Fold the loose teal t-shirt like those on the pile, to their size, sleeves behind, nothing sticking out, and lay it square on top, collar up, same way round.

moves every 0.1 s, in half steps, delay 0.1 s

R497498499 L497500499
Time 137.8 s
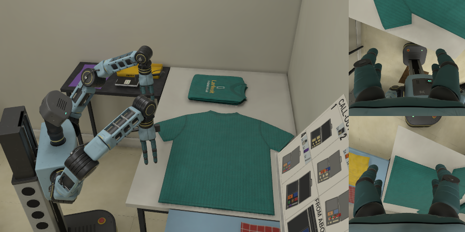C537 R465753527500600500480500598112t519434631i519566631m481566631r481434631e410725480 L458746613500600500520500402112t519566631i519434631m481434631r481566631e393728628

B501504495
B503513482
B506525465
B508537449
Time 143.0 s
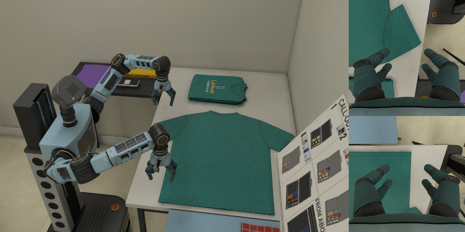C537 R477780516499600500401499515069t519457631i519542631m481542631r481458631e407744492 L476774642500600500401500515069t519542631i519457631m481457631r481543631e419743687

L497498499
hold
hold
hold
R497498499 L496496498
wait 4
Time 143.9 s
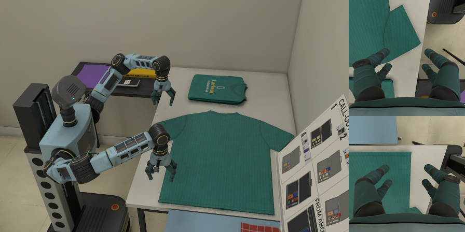C537 R477780516499600500401500515069t519457631i519542631m481542631r481458631e407744492 L476773641500600500401500515069t519543631i519457631m481457631r481543631e419743687

R497506499t500501500i500499500m500499500r500501500 L496508501t500499500i500501501m500501501r500499501
R498516501 L494520502t500499500
R500530500t500506500i500492500m500492500r500508500 L494536502t500495500i500508500m500508500r500492500
R502540499t500504500i500496500m500496500r500504500 L491550501t500496500i500504500m500504500r500496500
R503550498501500497500t500509499i500487499m500487499r500513499 L491560501t500491499i500513499m500513499r500487499
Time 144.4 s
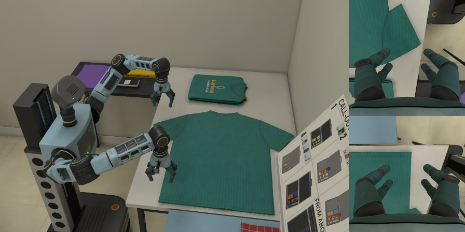C537 R477782516499600500401499515066t519459631i519541631m481541631r481459631e407745492 L475776642500600500401500515065t519541631i519459631m481459631r481541631e418744688

R503556498t500502500i500498500m500498500r500502500 L488566501t500497500i500502500m500502500r500498500
R504558499t500505499i500493499m500493499r500507499 L488568501t500495499i500508499m500508499r500492499
R504558499t500501500i500501500m500501500r500499500 L488570501t500499500i500499500m500499500r500501500e498522518
R506558498 L489570502e497520517
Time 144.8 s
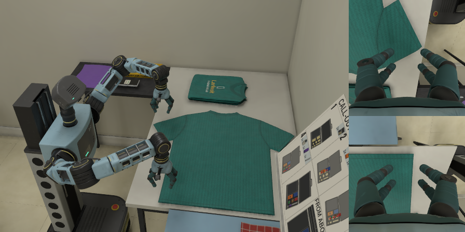C537 R478790516500600500401500515052t519465631i519533631m481533631r481467631e407748489 L474786642500600500401500515051t519535631i519467631m481467631r481533631e418748692

R504560499i500499500m500499500r500501500 L489570502i500500501m500500501r500500501
R503558498t500501500i500500501m500500501r500500501 L489570502t500499500i500500501m500500501r500500501
R503558498t500500501 L488570501t500500501i500501500m500501500r500499500
R505556497t500506500i500492499m500492499r500508499 L490568499t500495500i500508499m500508499r500492499
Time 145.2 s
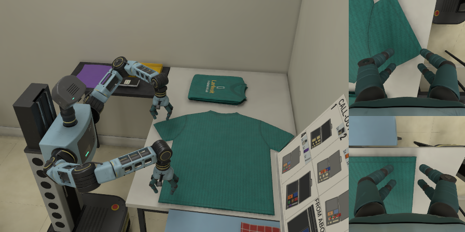C537 R479801516500600500401500515050t519466631i519533631m481533631r481467631e408751487 L473799642500600500401500515050t519533631i519467631m481467631r481533631e418752695

R504554499t500503501i500497500m500497500r500503500 L490564499t500497501i500503500m500503500r500497500e506534513
R502544499t500506499i500490498m500490498r500510498e507512500 L491552501t500493499i500510498m500510498r500490498e507530510
R502534499t500501500i500501500m500501500r500499500 L493540500t500499500i500499500m500499500r500501500e506524508
Rt500499500 L496522501t500501500
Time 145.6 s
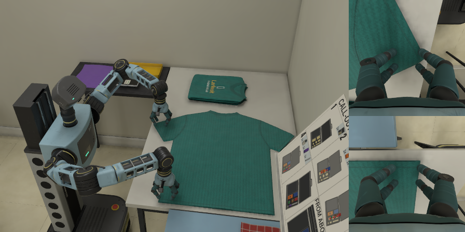C537 R480810515500600500401500515039t519471631i519526630m481526630r481474630e409754486 L471809642500600500401500515038t519528631i519474631m481474631r481526631e418757697

Ri500504501m500504501
Rt500499500 Lt500501500
R497500499
Li500499500m500499500r500501500
hold
R498500501 L497500499
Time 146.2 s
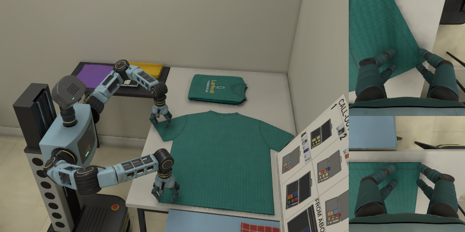C537 R480811515501600500401501515043t519470631i519530631m481530631r481471631e409754486 L471811642500600500401500515043t519530631i519470631m481470631r481530631e418758698

R498502501 L497502499
L497504499
R497502499 L498506501
R497502499 L498506501
L498506501
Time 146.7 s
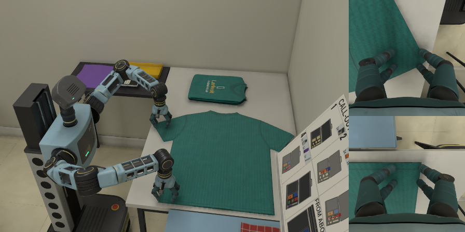C537 R480812516500600500401501515043t519470631i519530631m481530631r481471631e409754486 L471812642500600500401500515043t519530631i519470631m481470631r481530631e418759698

R499502498 L497506499
R499502498 L497506499
L497506499
R498502501 L497506499
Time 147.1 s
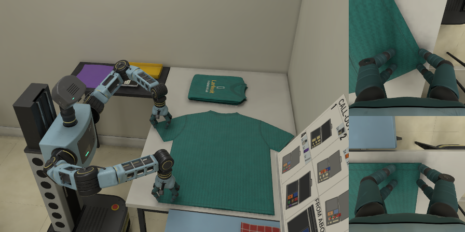C537 R480812515500600500401500515043t519470631i519530631m481530631r481471631e409754486 L471813642500600500401500515043t519530631i519470631m481470631r481530631e418759698

R498502501 L497506499
L499508498
R500502500 L500506500
R500502500
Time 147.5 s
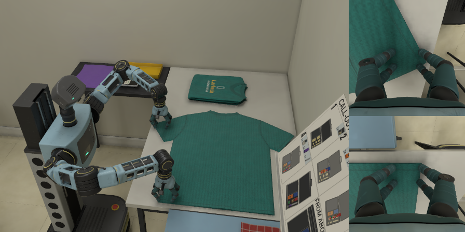C537 R480813516501600500401501515043t519470631i519530631m481530631r481471631e409755486 L471814642500600500401500515043t519530631i519470631m481470631r481530631e418759698

R500504500 L498504501
hold
R498504501 Li500499501m500499501
hold
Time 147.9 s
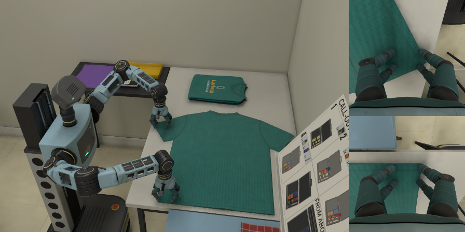C537 R481813515501600500401501515043t519470631i519530631m481530631r481471631e410755486 L471814642500600500401500515043t519530631i519470631m481470631r481530631e418759698

Lr500501501
hold
Lt500501500
hold
Rr500499500
Lr500501500
R497502499 Lt500500501i500498500m500498500
R499504498
hold
Rr500499501
Rt500500501
R498504501i500501500m500501500 Lt500501500
hold
Li500499500
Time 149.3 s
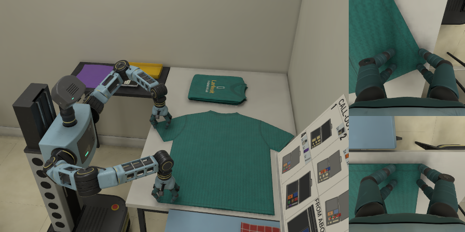C537 R480814515501600500401501515043t519470631i519530631m481530631r481470631e409755486 L471814642500600500401500515044t519530632i519470631m481470631r481530631e418759698

Rr500499500
hold
Lt500501500r500502500
hold
Rt500500499
Rt500504499i500496499m500496499r500504499 Lt500496499i500505499m500505499r500495499
Rt500508499i500489498m500489498r500511498 Lt500490498i500514497m500513497r500486497
Rt500512498i500483496m500483496r500518496 Lt500485496i500522494m500522494r500478494
Rt500511497i500483495m500483495r500517495 L497502499t500487497i500519495m500519495r500481495
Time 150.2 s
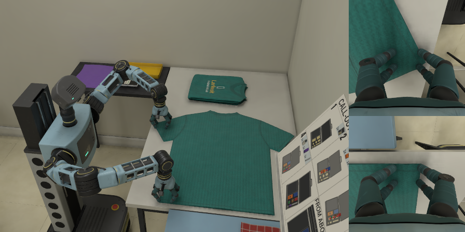C537 R481814516501600500401501515037t519473631i519527631m481526630r481473631e409755486 L471814642500600500401500515036t519526630i519474630m481474630r481526630e418759698

R497504499t500509498i500489497m500489497r500512497 L497502499i500511497m500512497r500489497
Rt500504500i500496500m500496500r500504500 Lt500497501i500502501m500503501r500498501
Rt500501501i500501502m500501502r500499502 L497502499t500500502i500498503m500498503r500502503
R497504499i500503502m500503502r500497502 Lt500501502i500496503m500496503r500503503
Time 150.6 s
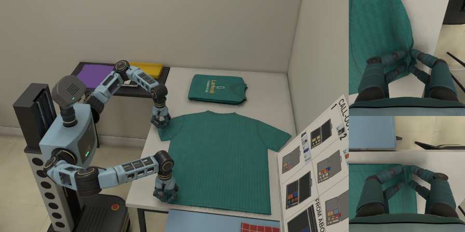C537 R481814516501600500401501515012t519484628i519512627m481512627r481488627e409755486 L471814642500600500401500515007t519514628i519490626m481490626r481510626e418759698

Rt500499501i500503502m500503502 L499506498r500503502
R499504498i500503502m500503502r500497502 Lt500501501i500497502r500503502
Rt500499501m500503501 L500506500i500496502m500496502r500503502
Rt500499501i500502501m500502501r500497501 Lt500501501r500504502
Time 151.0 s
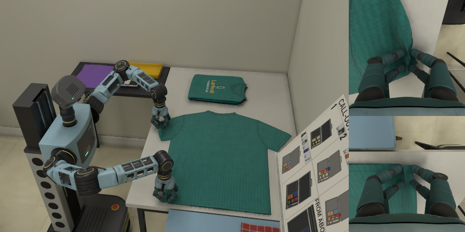C537 R480814516501600500401501515016t519483629i519515630m481515630r481486629e409755486 L471814642500600500401500515009t519514630i519489628m481489628r481511629e418759698

R499506498t500498501i500502501m500502501r500497501 Lt500502501i500496502m500495502
Rt500496501i500504501m500504501r500495501 L500504500t500505501i500493502m500492502r500507502
Rt500494501i500507501m500506501r500492501 Lt500508501i500490502m500490502r500511502
Rt500494501i500507501m500506501r500492501 Lt500508501i500489502m500489502r500511502
R500506500t500494501i500507500m500505500r500493501 Lt500506501i500490502m500490502r500511502
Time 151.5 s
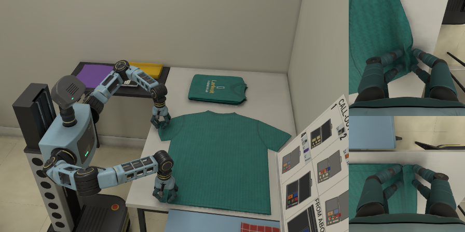C537 R480814516501600500401501515022t519481630i519519630m481520631r481481630e409755486 L471814642500600500401500515020t518520631i519484630m481483629r481516630e418759698

R500504500t500495501i500506500m500504500r500494501 Lt500504500i500491501m500491502r500509501
Rt500495501i500506501r500495501 Li500492501m500492502r500509501
Rm500502500r500495501 Lt500501500i500493501
Rt500502500i500496500m500495499r500504500 L500504500t500496499i500504500m500503500r500496500
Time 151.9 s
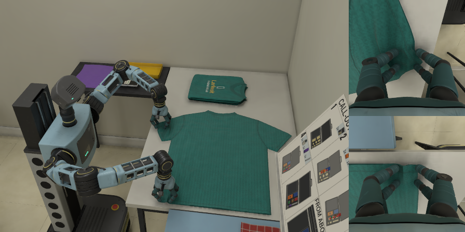C537 R480814516501600500401501515032t519477630i519524631m481524631r481477631e409755486 L471814642500600500401500515032t518525631i519476631m481477630r481524630e418759698

Rt500511497i500482495m500482495r500517495 Lt500487496i500518495m500516495r500482495
Rt500520493i500470488m500470488r500530488 Lt500480493i500531488m500529488r500469488
Rt500520492i500470486m500471486r500530486 L497504499t500480492i500530486m500529486r500470486
R497502499t500513495i500482491m500481491r500519491 Lt500488496i500518492m500518492r500482492
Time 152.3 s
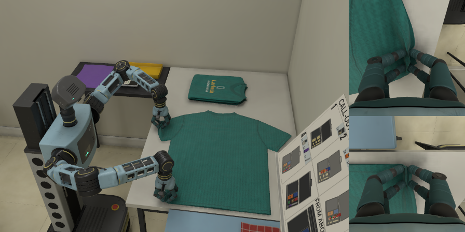C537 R481814516501600500401501515002t519489627i519507626m481509627r481490627e410755486 L471815642500600500401500515000t519510627i519494626m481491626r481509626e419759698

Rt500506499i500492498m500488496r500512496 L496500501t500494499i500508497m500511496r500489496
R497502499t500503501i500497500m500494499r500507498 L497502499t500498501i500504500m500506499r500494499
R499504498t500501501i500500501m500496500r500505499 Lt500499501i500501501m500503500r500497500
Rt500500501i500501501m500498500r500503500 L499504498t500500501i500499501m500501500r500499500
R499506498i500502502m500499501r500501501 Lt500501501i500498502m500500501r500500501
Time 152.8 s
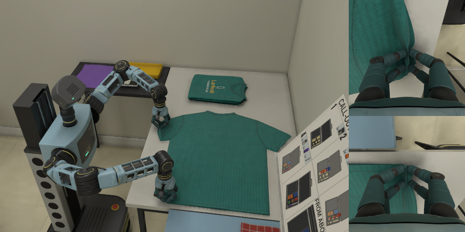C537 R480814516501600500401501515004t519489629i519509628m481510629r481489629e409755486 L471814642500600500401500515001t518511629i519493628m481491628r481509628e418759698

Rt500499501i500503502m500500501r500500501 L500506500i500497502m500499501r500501501
Rm500501501r500499501 Lt500502501i500496502m500498502r500502502
Rt500498501i500502501
R500506500t500497501i500503501m500503501r500497501 L500506500t500503501i500494502m500496502r500504502
Rt500495502i500505501m500505501r500495502 Lt500504501i500492502m500493502r500507502
Ri500505501m500505501r500494502 L500506500t500504501
R500504500t500495502m500504501r500494502 Lt500504501i500492502m500492502r500508502
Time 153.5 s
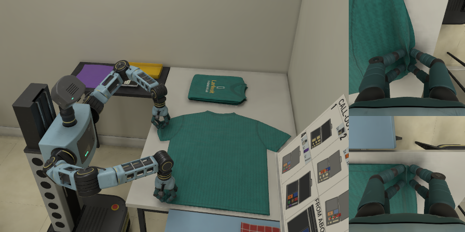C537 R480814516501600500401501515010t518487630i519513630m481513630r481488630e410755486 L471814642500600500401500515008t518513630i519489629m481490629r481510629e419759698

Rt500495502m500503501r500494502 L500504500t500503501i500493502m500492503r500508502
Rt500499500i500496499m500497499r500501500 Lt500499500i500500501m500500501r500500501
Rt500504499i500490497m500490497r500508498 Lt500493497i500509497m500509497r500490497
Rt500509497i500484494m500484494r500515495 Lt500487495i500518493m500517493r500482493
